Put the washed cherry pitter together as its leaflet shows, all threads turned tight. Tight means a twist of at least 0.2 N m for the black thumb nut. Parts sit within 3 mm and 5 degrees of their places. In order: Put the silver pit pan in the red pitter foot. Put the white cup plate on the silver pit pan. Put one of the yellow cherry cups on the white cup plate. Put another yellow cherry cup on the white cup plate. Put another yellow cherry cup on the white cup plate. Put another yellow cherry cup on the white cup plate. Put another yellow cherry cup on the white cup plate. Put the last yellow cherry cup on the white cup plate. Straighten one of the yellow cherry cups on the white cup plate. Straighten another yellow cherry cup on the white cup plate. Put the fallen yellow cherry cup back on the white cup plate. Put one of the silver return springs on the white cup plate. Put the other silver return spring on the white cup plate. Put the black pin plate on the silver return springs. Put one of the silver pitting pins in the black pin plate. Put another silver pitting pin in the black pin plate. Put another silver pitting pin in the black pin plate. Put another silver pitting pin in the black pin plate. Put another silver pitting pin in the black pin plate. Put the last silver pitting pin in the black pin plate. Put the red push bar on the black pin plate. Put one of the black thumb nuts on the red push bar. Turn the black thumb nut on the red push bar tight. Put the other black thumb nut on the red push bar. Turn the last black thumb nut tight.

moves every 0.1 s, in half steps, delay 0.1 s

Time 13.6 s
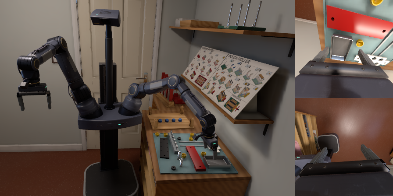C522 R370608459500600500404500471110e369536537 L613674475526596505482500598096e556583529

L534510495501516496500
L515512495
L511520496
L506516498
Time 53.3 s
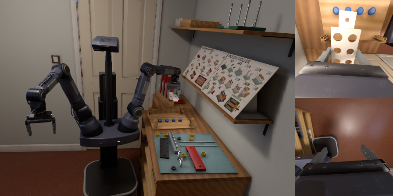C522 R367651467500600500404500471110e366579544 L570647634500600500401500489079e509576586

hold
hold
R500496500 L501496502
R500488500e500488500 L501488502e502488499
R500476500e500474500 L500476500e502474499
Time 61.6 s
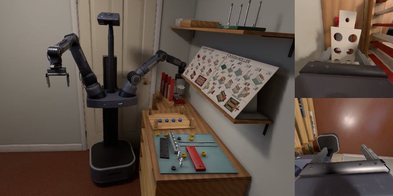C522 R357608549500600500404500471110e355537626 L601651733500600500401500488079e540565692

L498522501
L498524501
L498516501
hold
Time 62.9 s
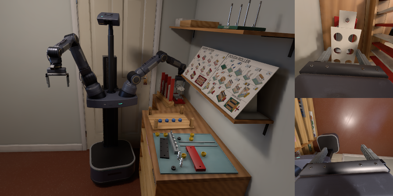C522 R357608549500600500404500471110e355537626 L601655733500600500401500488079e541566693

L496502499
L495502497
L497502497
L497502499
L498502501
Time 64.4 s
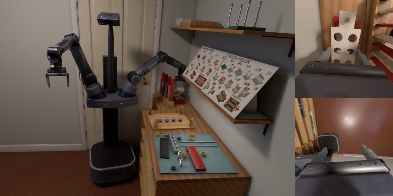C522 R357608549500600500404500471110e355537626 L601656733500600500401500488079e541567693

L497498497
L499498498
hold
L499498503
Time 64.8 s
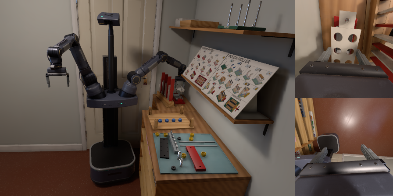C522 R357608549500600500404500471110e355537626 L601656733499600500401499488079e542567693

hold
hold
hold
L498522501
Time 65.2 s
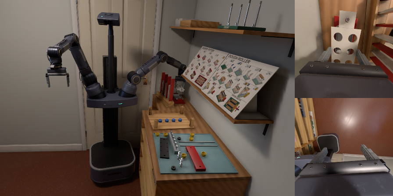C522 R357608549500600500404500471110e355537626 L601656733499600500401499487079e542567693

L498548501
L498574501
L498588501
L498582501
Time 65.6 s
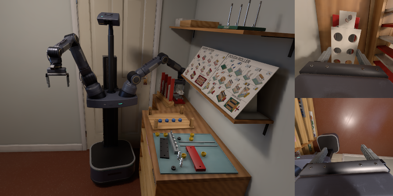C522 R357608549500600500404500471110e355537626 L601670733499600500401499487079e545573695

L498564501
L498538501
L498516501
L498506501
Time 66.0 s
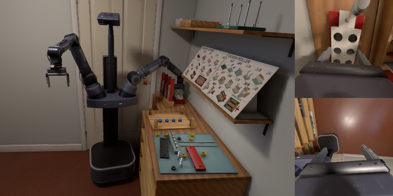C522 R357608549500600500404500471110e355537626 L601680733500600500401499487079e547578696

hold
hold
L498498501500500500500
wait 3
L500498500500500500510
L500498500500500500509
hold
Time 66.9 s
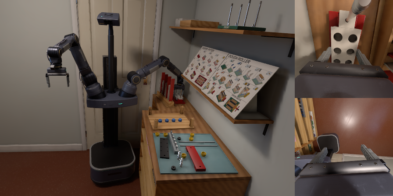C522 R357608549500600500404500471110e355537626 L601680733499600500401499487079e547578696

hold
hold
L496486499
L496468499
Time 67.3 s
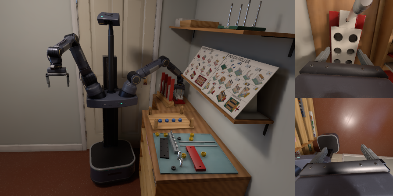C522 R357608549500600500404500471110e355537626 L601680733499600500401499487088e548578696

L497430499502500499500
L497398497502500499460
L494374489500500500460
L489370478498500501467
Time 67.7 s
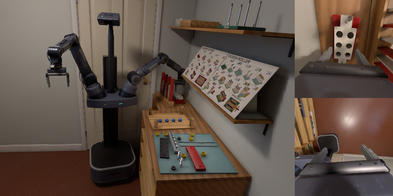C522 R357608549500600500404500471110e355537626 L601660732500600500401500487060e542568693

L486368465
L482374453
L479376442
L474384435
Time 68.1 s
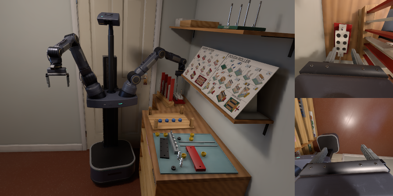C522 R357608549500600500404500471110e355537626 L598634723500600500401500487042e532554685

L467390425
L459400421
L446422413500496500500
L433444404500492500500
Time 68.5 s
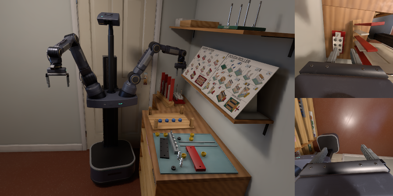C522 R357608549500600500404500471110e355537626 L591614709500600500401500487042e522545679

L423468395500490500500
L422490391499492503500
L430512384499492503500
L442528380498492501500
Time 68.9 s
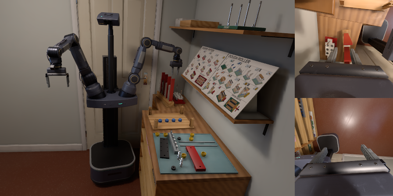C522 R357608549500600500404500471110e355537626 L575609686500600501402500481042e502535673

L457540382498494501500
L465548381498496501500
L469552380500496500500
L468552378500496500500
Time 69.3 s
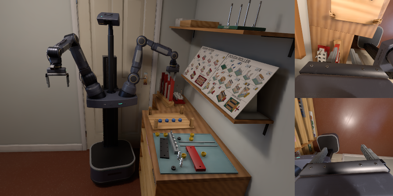C522 R357608549500600500404500471110e355537626 L565620657500600501403500476042e494534674

L469550380498496501500
L469552380498496501500
L469554380498496501500
L467554380498494501500
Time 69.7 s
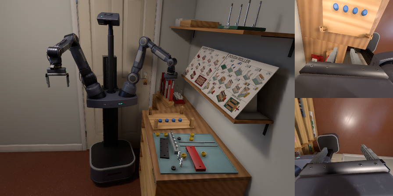C522 R357608549500600500404500471110e355537626 L559631632500600501403500474042e504536674

L467552380
L469550382498496501500e592540467
L468552378498496501500
L469552382498494501500
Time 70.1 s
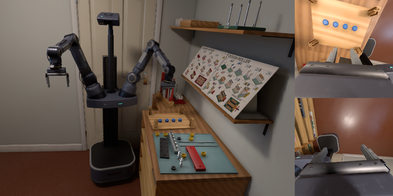C522 R357608549500600500404500471110e355537626 L552642606499600501404500471042e523544667

L467552380500494500500
L469552380
L469550382497496499500
L468550382497494499500
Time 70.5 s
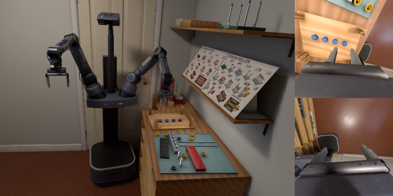C522 R357608549500600500404500471110e355537627 L545653580499600501405500468042e536557648

L470550384e523568396
L469552380500496500500e513576393
L471552385498494501500
L473552391497494499500
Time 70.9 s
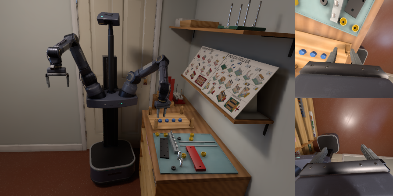C522 R357608549500600500404500471110e355537627 L538664555499600501406500465042e538571626

L479558416
L486566444
L496562470
L500548487
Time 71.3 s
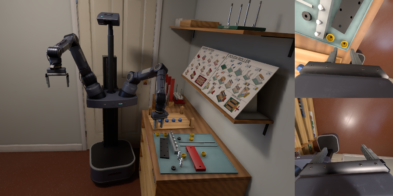C522 R357608549500600500404500471110e355537627 L534678541500600501407500463042e535584612

L501526497
L501508502500500500500
hold
hold
hold
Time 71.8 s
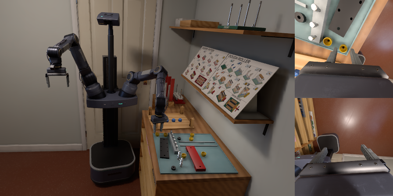C522 R357608549500600500404500471110e355537627 L534681541500600501407500463042e535586610

hold
L501500504
hold
hold
L501498502
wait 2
L499512504
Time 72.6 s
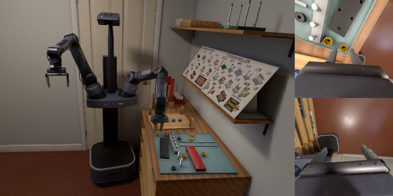C522 R357608549500600500404500471110e355537627 L535682541500600501407500463042e535586610

L498526507
L500534506
L501528504498498501479e508520499
L499520503
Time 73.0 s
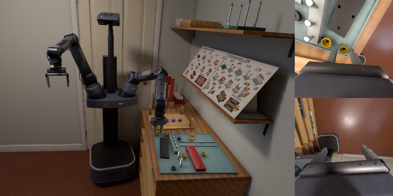C522 R357608549500600500404500471110e355537627 L535688542500600500407500463042e536589610

L499508503
hold
hold
hold
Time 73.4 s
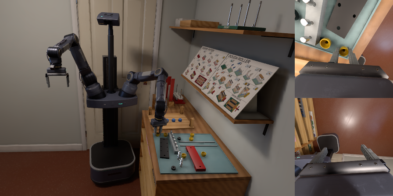C522 R357608549500600500404500471110e355537627 L534689542500600500407500463029e536590610

hold
L501480502
L499458504
L502422512
L504398526
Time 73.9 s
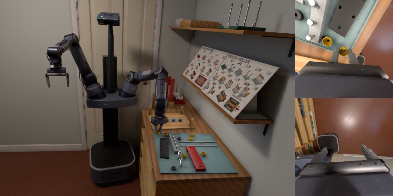C522 R357608549500600500404500471110e355537627 L534683542500600500407500463029e536588611

L513394553
L522402579e512426580
L527420603e513428597
L531434618e505428606
